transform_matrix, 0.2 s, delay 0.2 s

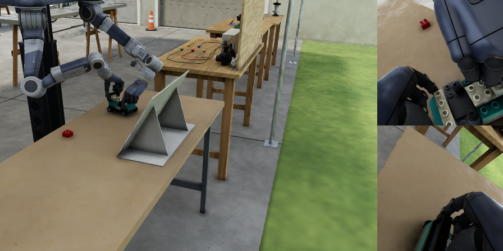R 362 -16 71, 1 1 -100, 17 99 1, 37, tips 17 12 124, 20 83 126, 6 45 63, -10 43 56, -22 42 51. L 461 -32 49, -25 5 -97, 17 99 0, 38, tips 16 -11 124, 15 -83 125, 6 -45 63, -10 -43 56, -22 -42 51. Base. Camera 1379 -1465 684, -35 85 -40, 92 40 4
right matrix: -0.986 0.166 0.011 0.362 0.166 0.986 0.008 -0.016 -0.009 0.010 -1.000 0.071; gripper: 0.037; thumb: 0.017 0.012 0.124; index: 0.020 0.083 0.126; middle: 0.006 0.045 0.063; ring: -0.010 0.043 0.056; little: -0.022 0.042 0.051
left matrix: -0.952 0.170 -0.253 0.461 0.163 0.985 0.047 -0.032 0.257 0.003 -0.966 0.049; gripper: 0.038; thumb: 0.016 -0.011 0.124; index: 0.015 -0.083 0.125; middle: 0.006 -0.045 0.063; ring: -0.010 -0.043 0.056; little: -0.022 -0.042 0.051
base: 0.000 0.000 0.000

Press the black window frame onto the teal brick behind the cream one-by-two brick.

right matrix: -0.988 0.156 0.005 0.361 0.156 0.988 0.005 -0.016 -0.004 0.005 -1.000 0.057; gripper: 0.022; thumb: 0.018 0.056 0.111; index: 0.020 0.040 0.112; little: -0.021 0.041 0.051
left matrix: -0.952 0.170 -0.253 0.461 0.163 0.986 0.046 -0.032 0.257 0.002 -0.966 0.049; gripper: 0.023; thumb: 0.016 -0.034 0.120; index: 0.016 -0.063 0.123
